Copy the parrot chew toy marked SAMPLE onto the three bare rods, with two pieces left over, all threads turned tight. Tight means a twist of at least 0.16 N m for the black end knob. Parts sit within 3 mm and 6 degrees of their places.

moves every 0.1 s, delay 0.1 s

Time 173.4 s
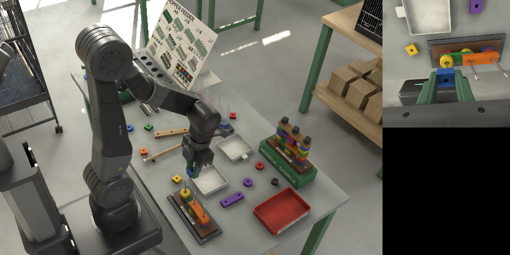C546 R502747443486599491553500415026e452621429

hold
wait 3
R500500501
R500501501
hold
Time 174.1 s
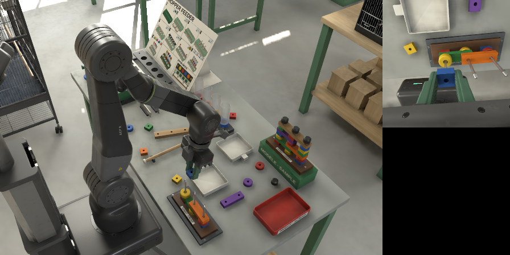C546 R502747443486599491553500415026e452621429

hold
hold
R493500496
R487501493
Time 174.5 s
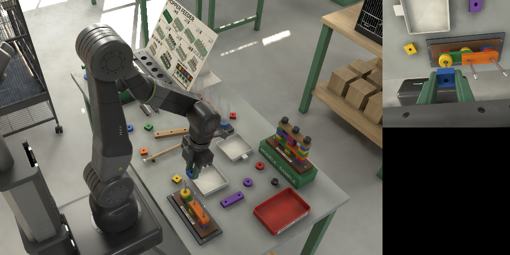C546 R502748443486599491553500415026e452621429

R487503493
R491506495
R496507498
R499506500
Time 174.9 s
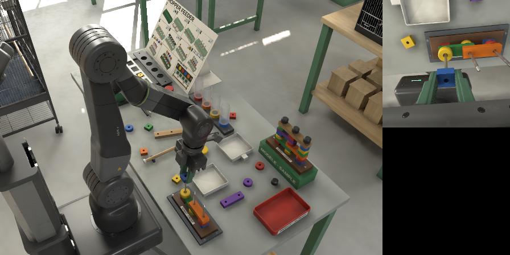C546 R497750440486599491553500415026e450620428

R500503500
hold
hold
R500506500
R500513500
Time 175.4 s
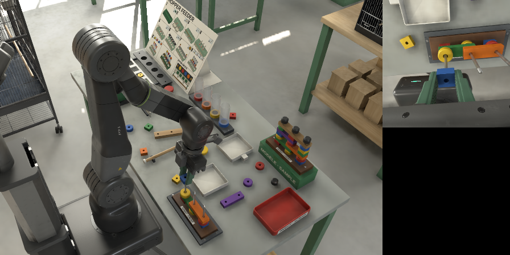C546 R497751440486599491553500415026e450621428

R500521500
R500527500
R500527500
R500522500
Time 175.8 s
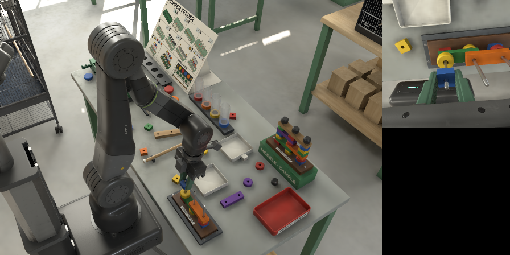C546 R497761440485598491553500415026e463623437

R499514500
R499508500501500500510
R499504500
hold
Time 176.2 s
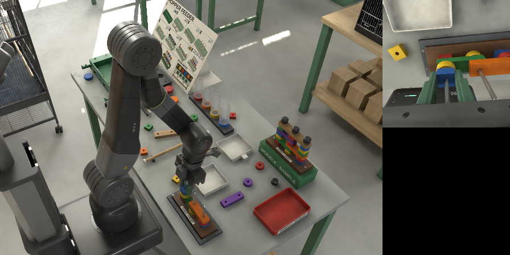C546 R497767440485599491553500415026e467625440

hold
hold
hold
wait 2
R501491500
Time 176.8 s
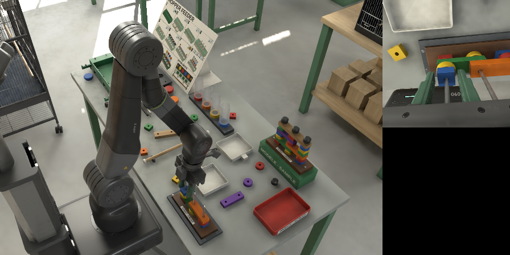C546 R497767440485599491553500415036e468625440

R504483502
R510479506500500499500
R517480510500500499514
R529489517501500498500
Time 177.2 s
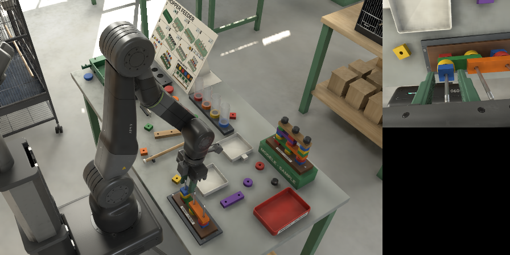C546 R500760442487599492553500415036e461623435

R540500523502500498500
R545505526501500498500
R545505526501500497500
R543505526502500497500
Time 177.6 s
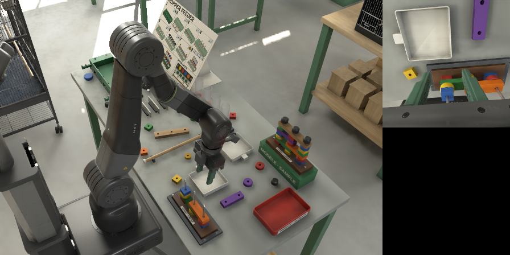C546 R516759450489599493553500415050e470626441

R543505525502500497500
R544505525502500497500
R543505525502500497500
R543504525502500498500
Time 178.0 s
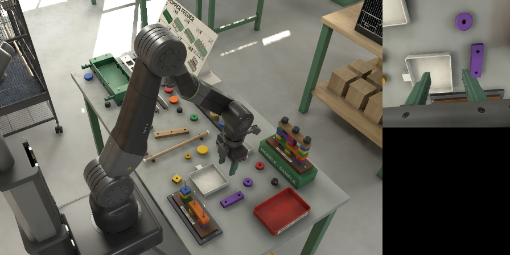C546 R535762462493600495553500415050e483632448

R543504525502500497500
R543505525502500497500
R542506525502500497500
R536512521502500497500
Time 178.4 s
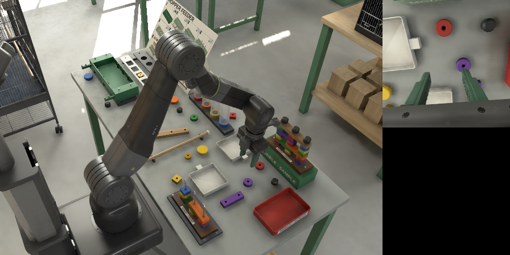C546 R558764474496600498553500415050e497643456

R526518515502500497500
R514518508
R504514502
R500507500
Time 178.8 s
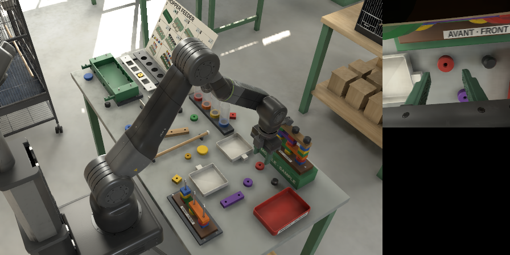C546 R567771480499600500553500415050e503649460

R499501499500500499500
hold
R499499500
R499501500
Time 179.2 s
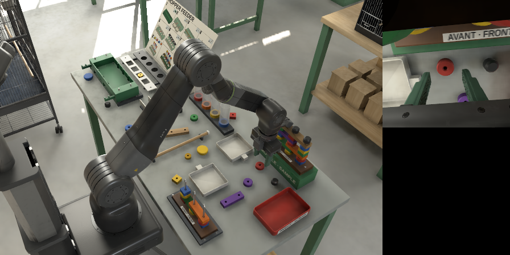C546 R568773480500600500553500415050e504650460

R499506500
R499512501
R499516501
R499518500
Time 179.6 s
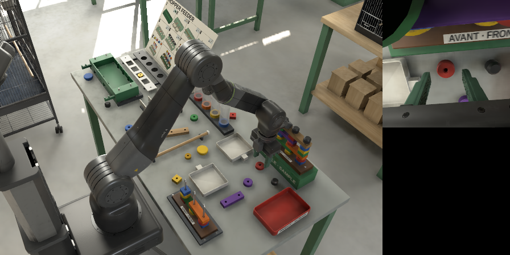C546 R568777480500600500553500415050e506652462

R499515499
R499511499
R499506500
hold
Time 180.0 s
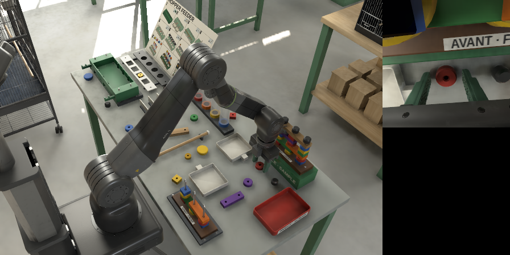C546 R568783480500600500553500415050e508655463

hold
R499499499500500500460
R499499499500500500460
R500499499500500500460
R500499500
hold
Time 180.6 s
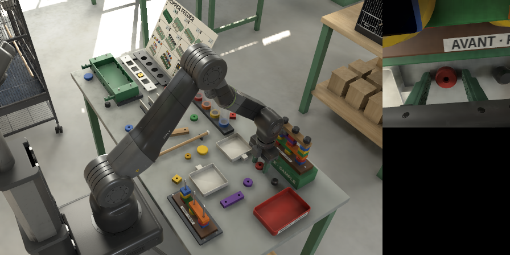C546 R568783480500600500553500415050e508655463

hold
R499499499500500500467
hold
hold
hold
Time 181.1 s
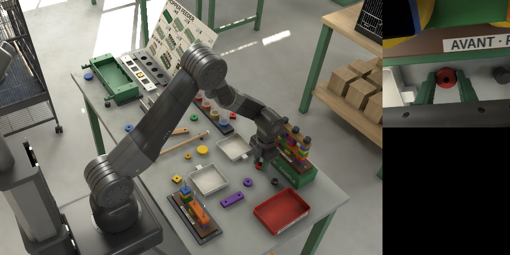C546 R567783480500600500553500415033e508655463

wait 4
R499499500
hold
hold
R499499499
hold
R499498499
R498490499
R495481496
R484475487
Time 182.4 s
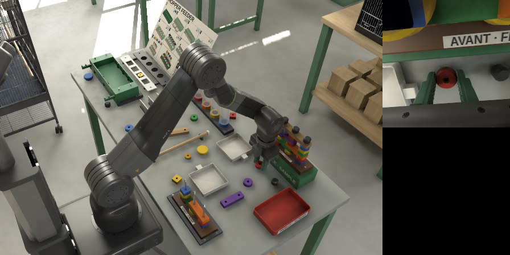C546 R567780480500600500553500415033e507654463

R474473477
R467475471
R464479469
R462481468
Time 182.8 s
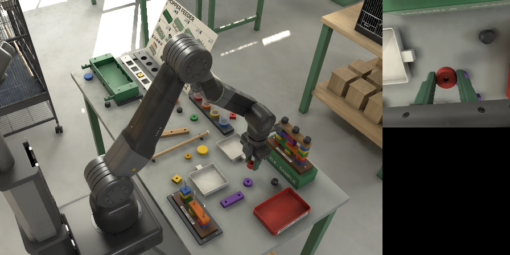C546 R553768468500600500553500415033e494640453

R462481467
R462481467500500500500
R463482468
R463482468
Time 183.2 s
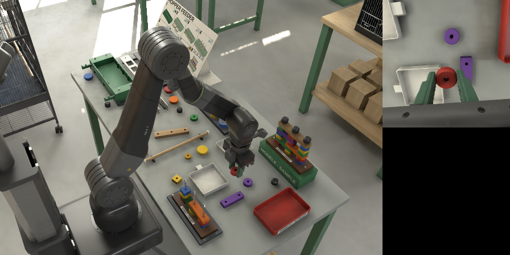C546 R536760454500600500553500415033e479629442

R462482468
R462481468
R463481468
R466483470
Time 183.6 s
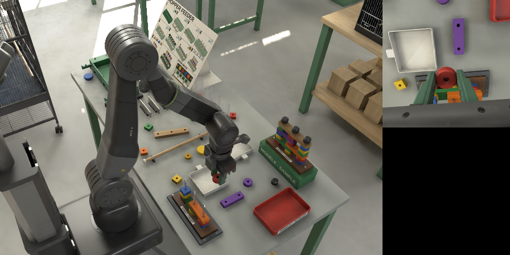C546 R522753441500600500553500415033e466624434

R470485474
R479489482
R487494489
R494498495
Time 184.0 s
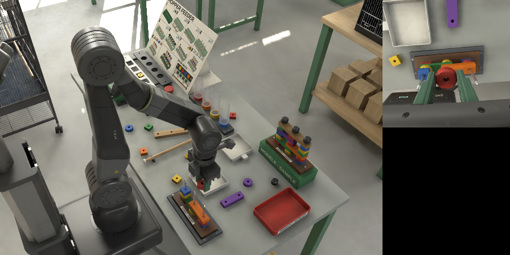C546 R510747432500600500553500415033e449620425

hold
hold
hold
hold
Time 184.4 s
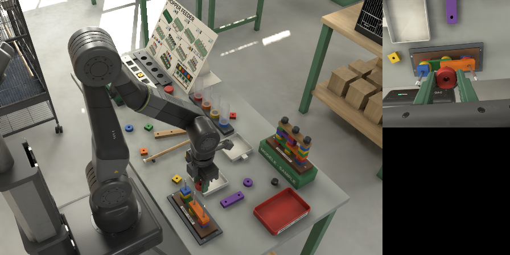C546 R509747431500600500553500415033e448620424

hold
R501500501
hold
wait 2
R493500496
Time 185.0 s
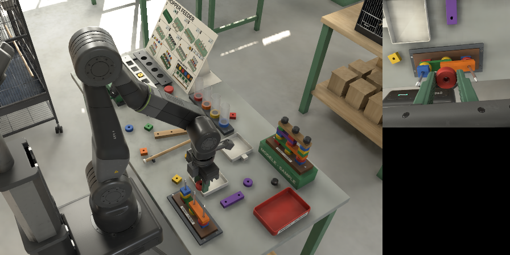C546 R510747431500600500553500415033e448620424

R487501493
R487504493
R491506495
R495506497
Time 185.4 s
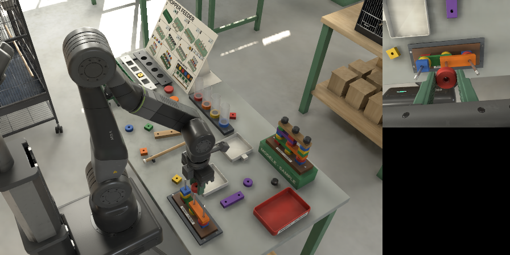C546 R505749429500600500553500415033e445620423

R499506499
R500504500
hold
hold
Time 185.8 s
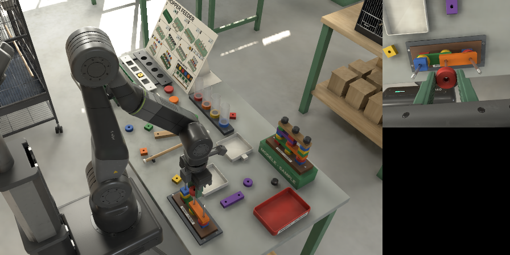C546 R505751428500600500553500415033e446620424

R500505500
R500513500
R500522500
R499528500
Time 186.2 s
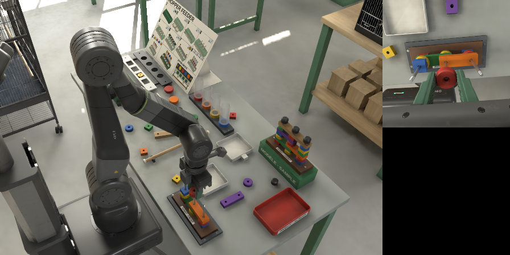C546 R505753428500600500553500415033e450620425

R499527500
R499521500
R500514500
R499509500500500500510
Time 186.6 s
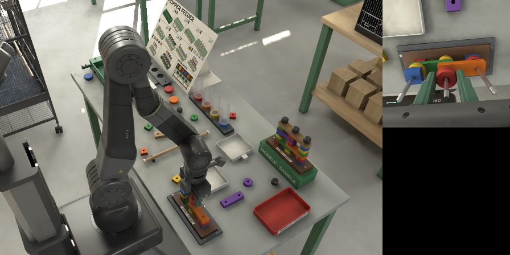C546 R505765428500600500553500415033e464623430

R499504500
hold
hold
hold
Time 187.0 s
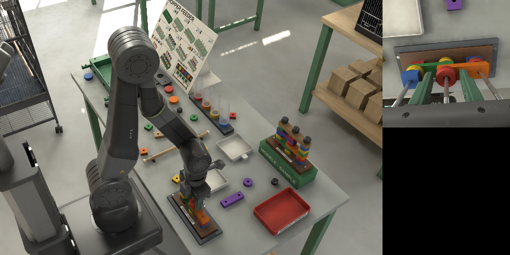C546 R504767428500600500553500415043e467624432

hold
R500491500
R500481500
R499470500500499500500
R498461503499498501500
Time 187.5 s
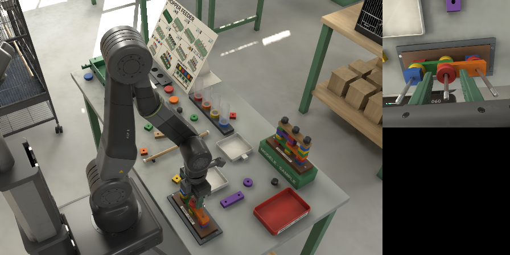C546 R504761428500600500553500415043e457621428

R494458511498496503500
R489461521497494504500
R484476533497493504500
R480493542497494505500
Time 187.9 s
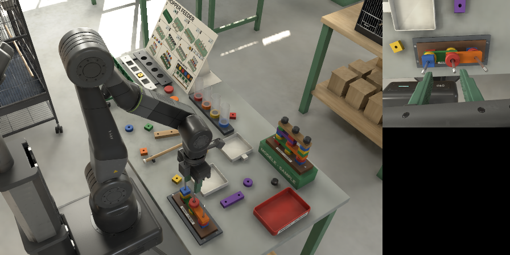C546 R501744435497600497559499419043e440620421

R479505546497494504500
R479510546498495504500
R478512546498495504500
R478513546498495503500
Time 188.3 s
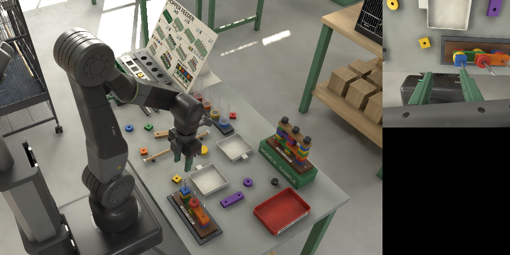C546 R492746454491599491565499424043e445620427

R478512546499495503500
R479512546499495503500
R479512546498495503500
R478513546498495503500
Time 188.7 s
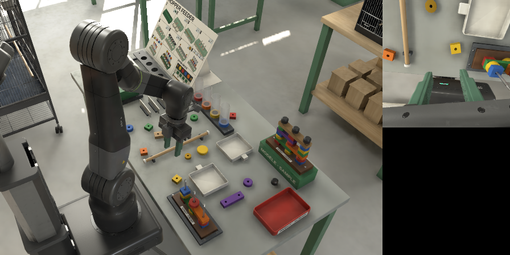C546 R484750472489599488570499429043e449621437

R478513546498496503500
R478512546498496504500
R479512545498495503500
R479512545498495503500
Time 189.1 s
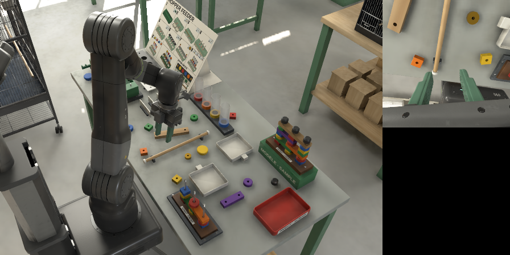C546 R474756495485597482576500435043e451627459

R478512545498495503500
R478513545498495503500
R479512545497495503500
R480513543497495502500
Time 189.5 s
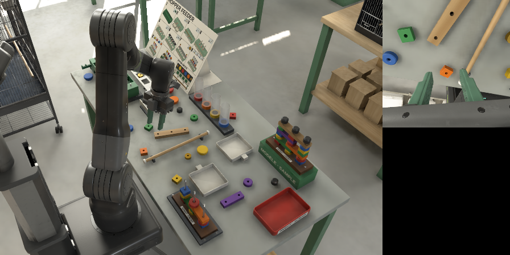C546 R465761515483596477581500441043e449635477

R483518535498496502500
R487523525498496502500
R493521513499497502500
R497515504499498501500
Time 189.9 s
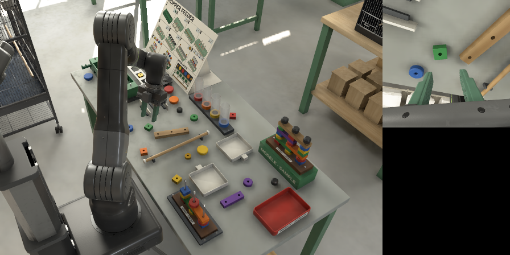C546 R458770530482594471585499447043e447645490

R500507500
hold
hold
hold
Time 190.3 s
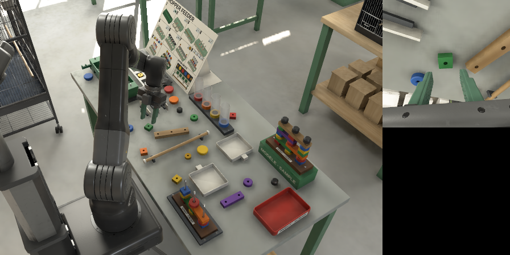C546 R458773530482594470585500447043e447646492

hold
hold
R500499498
hold
R500499498
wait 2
R500506499500502500500
R500513500500504500500
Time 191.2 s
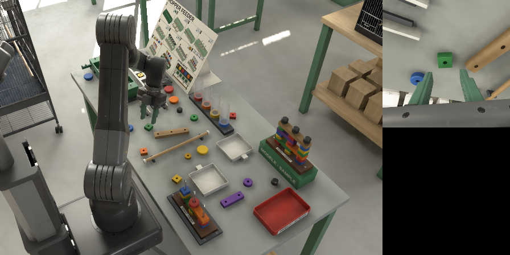C546 R458773530482594471585500447043e447647492

R500517500500503500500
R500518500
R500516498501501500500
R500511499
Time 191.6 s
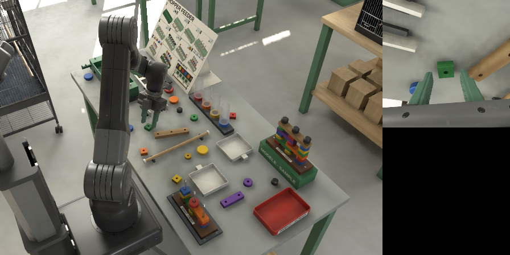C546 R458781530481594471583500444043e448651497

R500505499
hold
hold
R500499499500500500460
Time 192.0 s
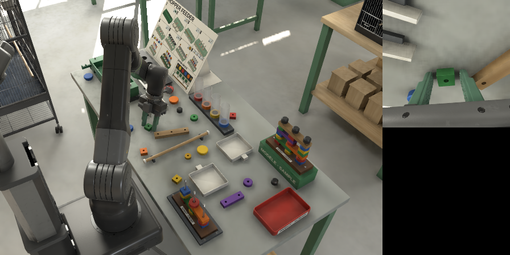C546 R458783530481594472582500443043e448652498

R500499499500500500460
R500500499500500500460
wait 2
R500499498500500500474
hold
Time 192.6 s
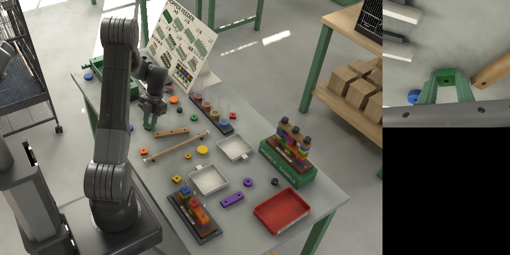C546 R458783530481594472583500443026e448652498

hold
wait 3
R500490499
R501480497500501500500
R506469488500503500500
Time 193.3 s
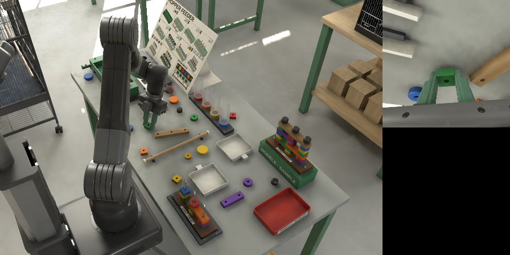C546 R458780530481594472582500443026e448651497

R511462478500505500500
R517467467500505500500
R521478460500504500500
R523484457500504500500
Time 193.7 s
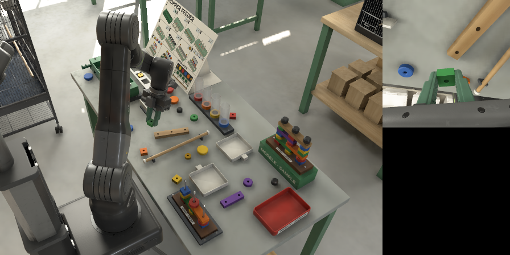C546 R464767519479594474578500438026e450640484

R524487455499504500500
R524488454499504500500
R524488455499504500500
R524487455500504500500
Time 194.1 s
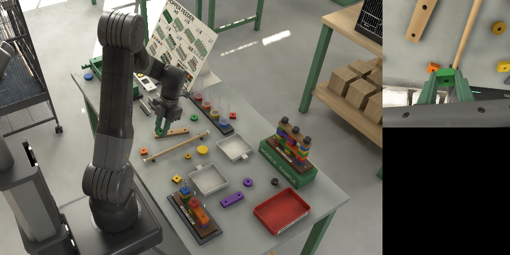C546 R474761499476594475574501433026e455632470

R524488454500504499500
R525488454499504499500
R525488455499503500500
R524488455499503500500
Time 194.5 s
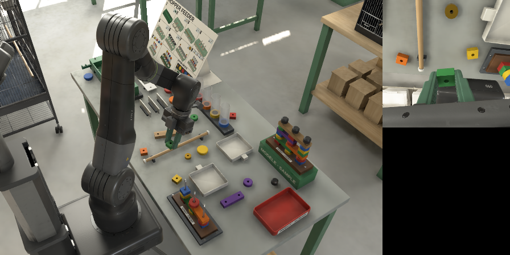C546 R485755480475594477570501428026e458627456

R524487455499504499500
R525487455499504499500
R525488455499504500500
R525488455500504500500
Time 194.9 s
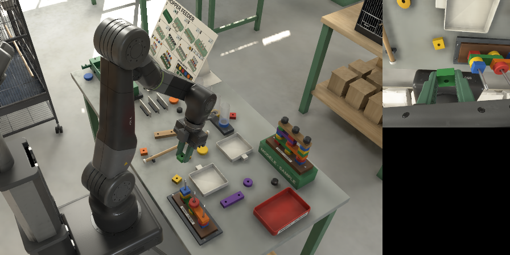C546 R496749457473594478564501423026e460623441

R525488455500503499500
R524488455499503499500
R525488456499504500500
R525488456499504500500
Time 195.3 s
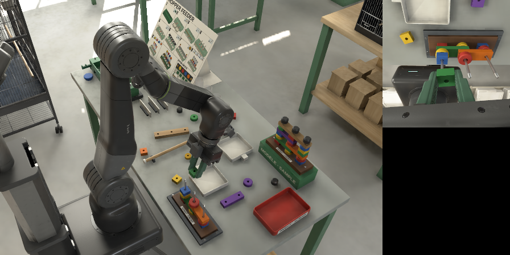C546 R506745440472594480560501420026e460623434

R524490457499504500500
R522498462499504499500
R518509469499504500500
R511514482
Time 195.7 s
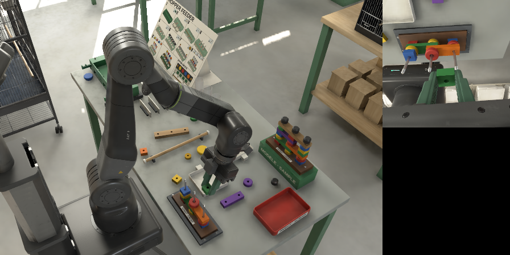C546 R516744420470594482554501416026e467624429

R504513494499501499500
R500507499
R500502500
hold
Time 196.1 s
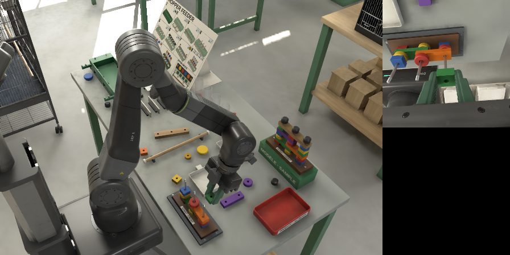C546 R517747419471594482553500415026e471625430

hold
hold
hold
R499500501
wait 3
R492500496
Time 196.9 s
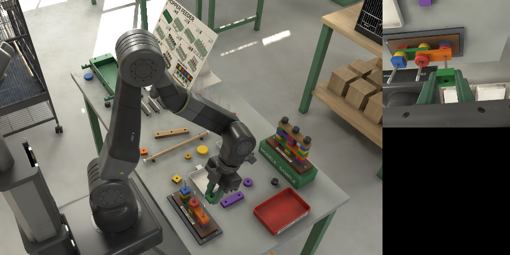C546 R517747419471594482553500415026e471625430

R486502493
R486504493
R491505495
R495506498
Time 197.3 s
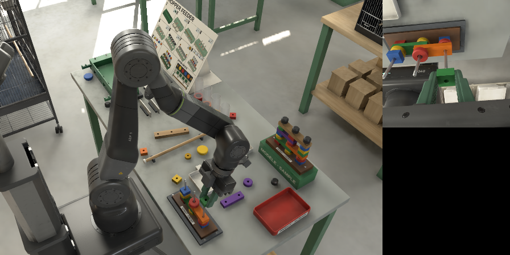C546 R512749416471594482553500415026e469624429

R499506500
R500504500
hold
hold
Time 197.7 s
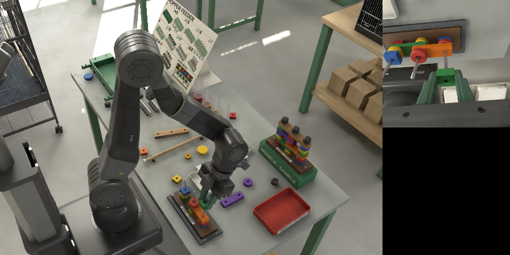C546 R512751416471594482553500415026e470624429

R499505500
R499512500
R499521500
R499528500
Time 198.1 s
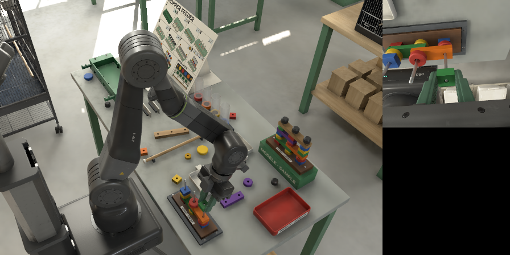C546 R512755416471594482553500415026e473625430

R500527501
R500521501
R499514500
R499508500500500500510
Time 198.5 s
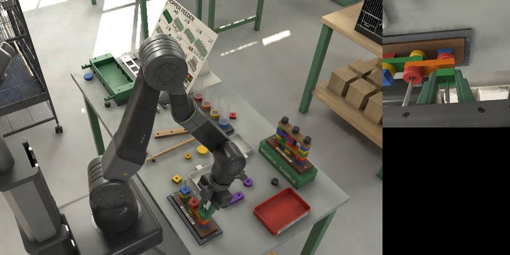C546 R512766416471594482553500415026e483629432

R499504500
R500501500
hold
hold
